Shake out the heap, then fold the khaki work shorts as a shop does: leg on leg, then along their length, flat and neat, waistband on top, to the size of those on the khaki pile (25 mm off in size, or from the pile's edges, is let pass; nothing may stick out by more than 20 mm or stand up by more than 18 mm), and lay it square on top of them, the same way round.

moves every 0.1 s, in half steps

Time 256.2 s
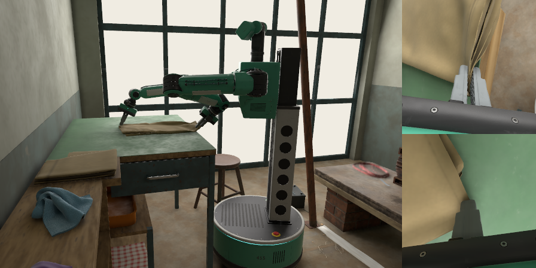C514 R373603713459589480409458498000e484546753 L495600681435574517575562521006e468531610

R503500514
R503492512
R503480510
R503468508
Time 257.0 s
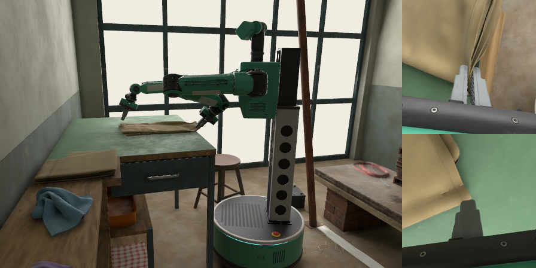C514 R374596719464590474408462497000e485543758 L494600681435574518575562521006e468531610

R529488544487492491500
R537488553489492489500
R539490553489492489500
R541494551487492489500
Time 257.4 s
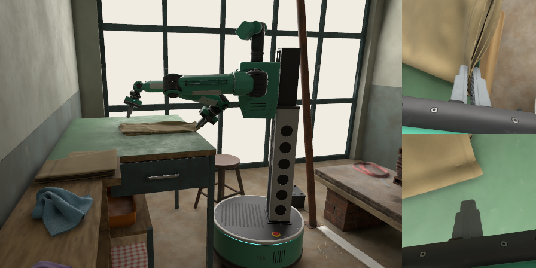C514 R381594730472589464406468495000e488544769 L494600681435574517575562521006e468531610

R541496547487492489500
R543498541489492489500e514504535
R546500537489492489500
R550504539489492491500
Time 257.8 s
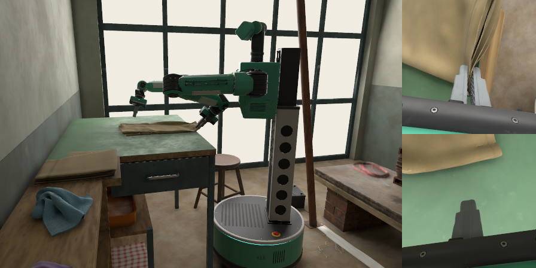C514 R390594739481587455404474492000e493546779 L494600681435574517576562521006e468531610

R554506540489492491500
R554508540491492489500
R552508535491492489500
R548510531491492489500
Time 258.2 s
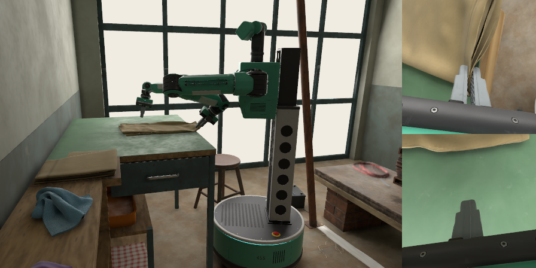C514 R401596748489585448403480488000e499550789 L494600681435574517575562521006e468531610

R542506525489492489500
R533504516489492489500
R523502510491492491500
R512498503494494496500
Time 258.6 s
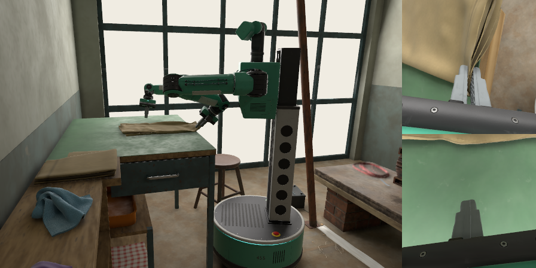C514 R407597751498581441402485483000e501552791 L494600681435574517575562521006e468531610

hold
hold
R498496496502512498540
R492496493506524496500e502492506
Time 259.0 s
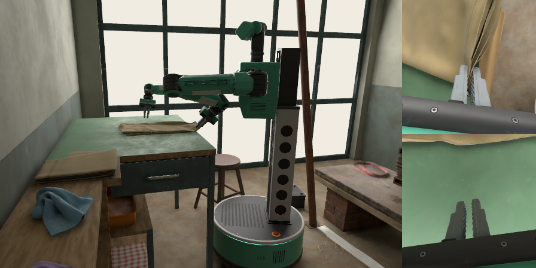C514 R406597751496581442402487488020e502552791 L494600681435574517575562521006e468531610

R489492489508528497500
R483486485506528496500
R479486479506528496500
R476484476506528496500
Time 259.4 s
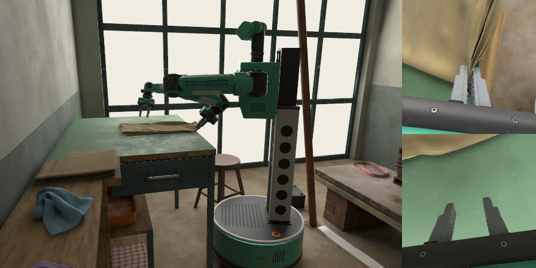C514 R402595748487584448401490508040e502550792 L494600681435574517575562521006e468531610

R472482472506528498500
R470482472506530498500
R470482472508530497500
R470482470508528497500
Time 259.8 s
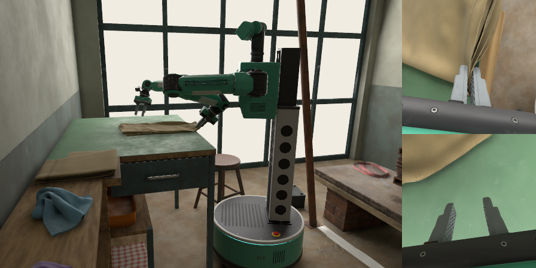C514 R395592742479587456405492529040e499547789 L494600681435574517575562521006e468531610

R470484470506528498500
R472486472506528498500
R476490474506528496500e474480464
R478492472506528496500
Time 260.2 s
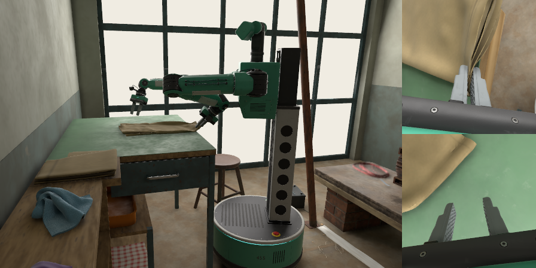C514 R389590737474590465412493548040e494544783 L494600681435574517575562521006e468531610

R480496475504528496500
R482498475500526496500
R484500475498526498500
R484504471498526498500
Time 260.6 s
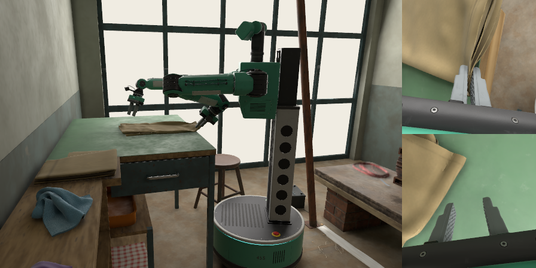C514 R384590731470591471423495564040e491542777 L494600681435574517575562521006e468531610

R484506469498526498500
R484506467498526496500
R484508471498526496500
R484508469496526498500
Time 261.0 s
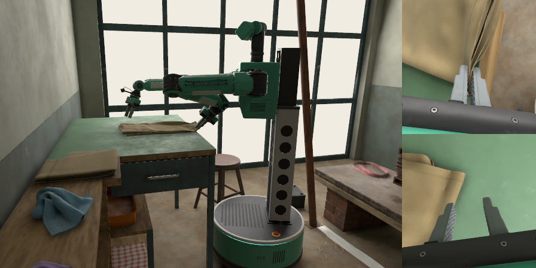C514 R380593725468591475437499578040e488542769 L494600681435574517575562521006e468531610

R486508471496526498500
R488508473498526498500
R490508475498526498500
R491506477498526496500
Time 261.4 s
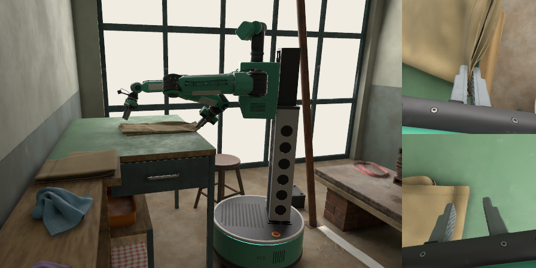C514 R377595720466592480453502588040e485542762 L494600681435574517575562521006e468531610

R493506482498526496500
R493504486498526498500
R497502490498526498500e492492469
R500500494498526498500
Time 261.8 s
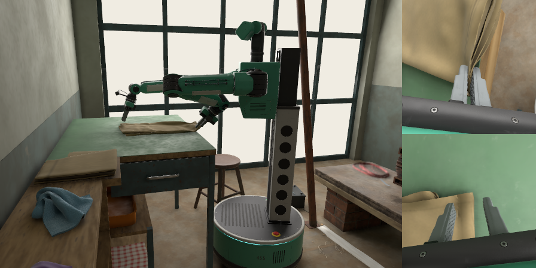C514 R376596717465593486471504596040e484541756 L494600681435574517575562521006e468531610

R502496498498516498500
hold
hold
hold
R502502498
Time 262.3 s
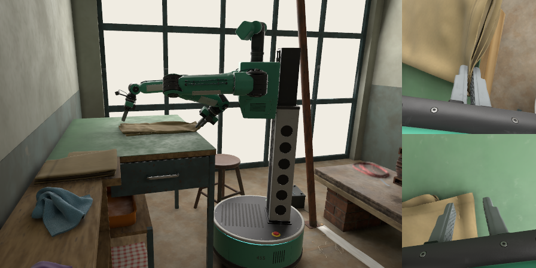C514 R376596717465593487476505597040e483541755 L494600681435574517575562521006e468531610

R502508498
R502514498
R502518500
R504520500
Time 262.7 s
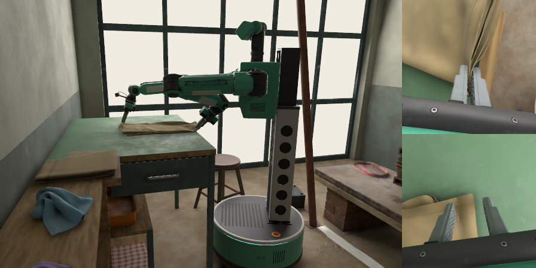C514 R375600716465593486476505597040e483542753 L494600681435574517575562521006e468531610

R504520500
R502516500
R502510500500500502493
R504502496
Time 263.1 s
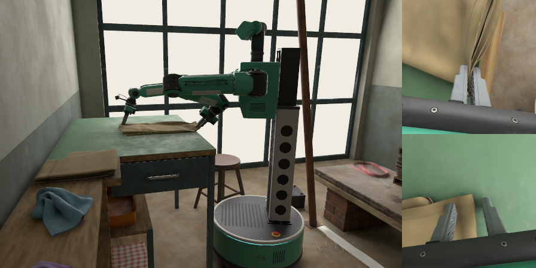C514 R375604716465593486476505597033e483544753 L494600681435574517575562521006e468531610

R504498496500500500494
R504498496
R504498494500500500492
R504498494
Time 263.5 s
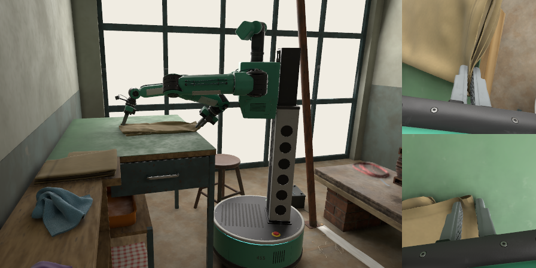C514 R375604716465593486476505597019e483544753 L494600681435574517575562521006e468531610

R504498494502500502493
R504498494
R504500496500500500495
R504500496
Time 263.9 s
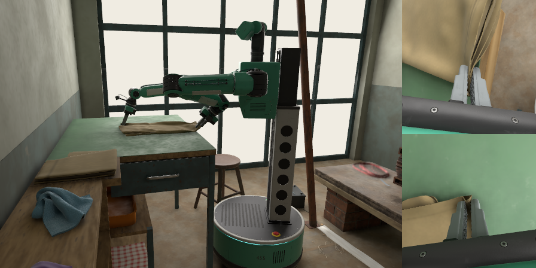C514 R376604715464592487476505597007e484545753 L494600681435574517575562521006e468531610

R504498494500500500495
R507498492
hold
R504500496
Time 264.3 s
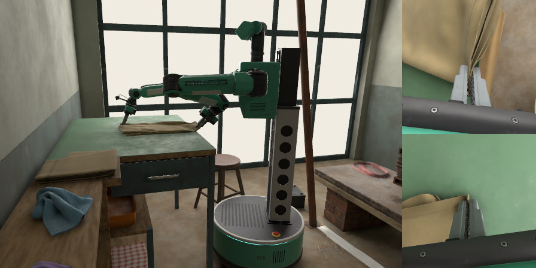C514 R376603714464592487476505597003e484545753 L494600681435574517575562521006e468531610

hold
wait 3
R504492498
R504484496
R507472492
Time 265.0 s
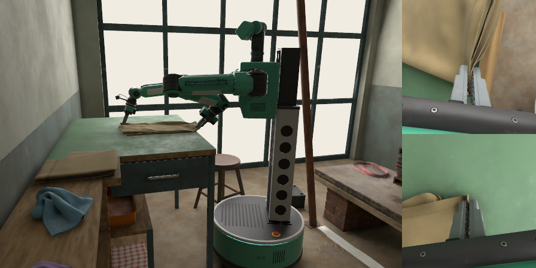C514 R376602713464593487476505597003e484544753 L494600681435574517575562521006e468531610

R509464489500502500500
R511456487
R513452485
R513452483498500498500e496474498
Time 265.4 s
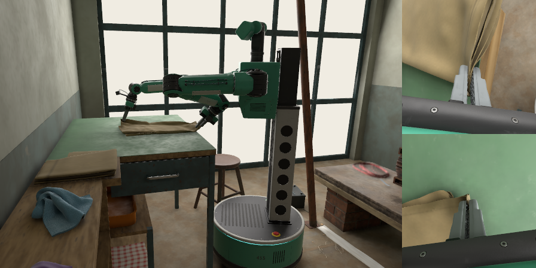C514 R378594711464593487476504597003e483541755 L494600681435574517575562521006e468531610

R513456481
R515460479498498500500
R518460475496496502500
R520460471494494504500
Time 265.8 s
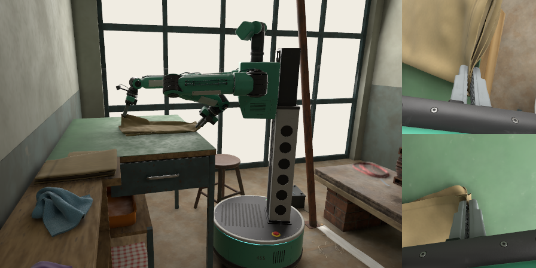C514 R381585706465592485475506597003e483536758 L494600681435574517576562521006e468531610

R522460467494494504500
R522458463496496504500
R522460463496496502500
R522464465494494502500
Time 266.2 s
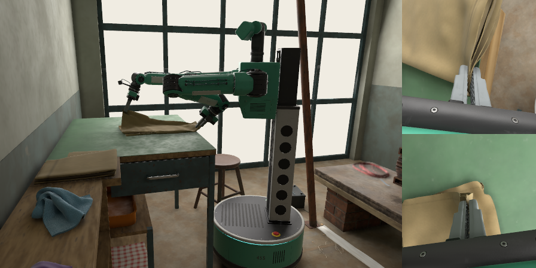C514 R385577699463591480472509595003e484534760 L494600681435574517575562521006e468531610

R520470471494494502500
R515478479494496502500
R511486485496496502500
R507492490496496502500
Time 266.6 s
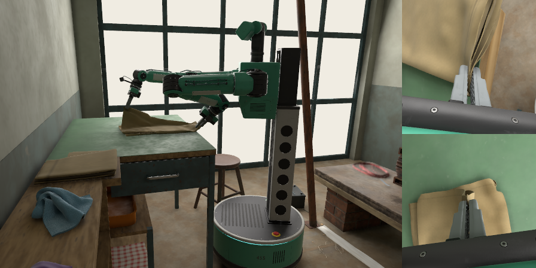C514 R388573694463590476468512594003e484533762 L494600681435574517575562521006e468531610

R504496496498498502500
hold
hold
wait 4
R501490492
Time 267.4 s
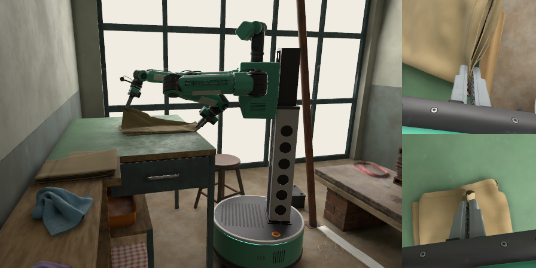C514 R388572694462589474467513594003e485533762 L494600681435574517575562521006e468531610

R499482484500500502500e493486482
R498470472500500504500
R497462462
R495454454500500504500
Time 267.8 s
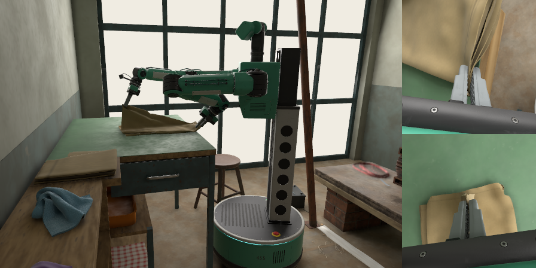C514 R387567689461588474467513594003e483530758 L494600681435574517575562521006e468531610

R495452452
R497454452500500504500
R501456454
R505462456500500504500
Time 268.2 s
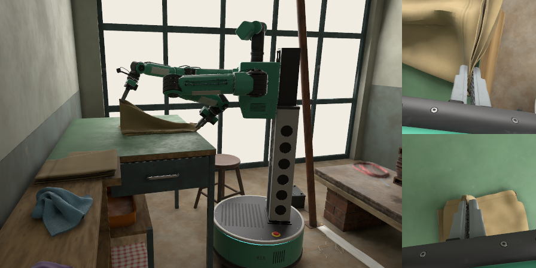C514 R386558679459588474467512594003e482525749 L494600681435574517575562521006e468531610

R507464460500502504500
R509468458500502504500
R509468458502502504500e498478464
R511470457502500506500e498478468
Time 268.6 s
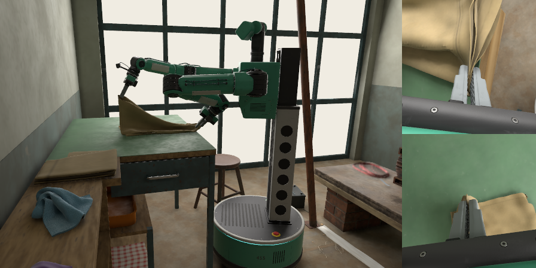C514 R387552670457587475468511594003e481521743 L494600681435574517575562521006e468531610

R513470459
R513474461500500504500
R512474463500502504500
R514478463502502504500
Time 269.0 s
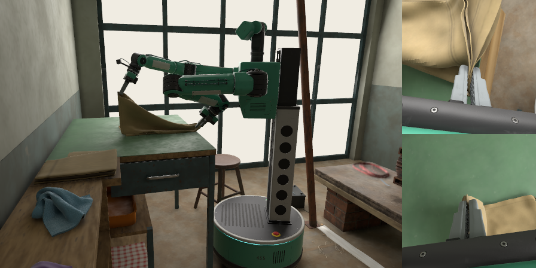C514 R389547661454586476468509594003e481517738 L494600681435574517575562521006e468531610

R516480463502502504500
R517480461
R517480461500500504500
R514482465502500504500
